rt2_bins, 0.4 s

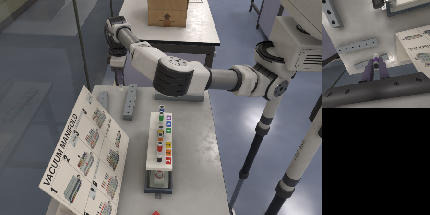R 752 -160 215, 1 -1 -100, 0 100 -1, 14. Base. Camera 582 741 827, 0 -77 -64, -100 -3 3

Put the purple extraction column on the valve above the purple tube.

0 68 171 141 128 128 128 255 128 128 128
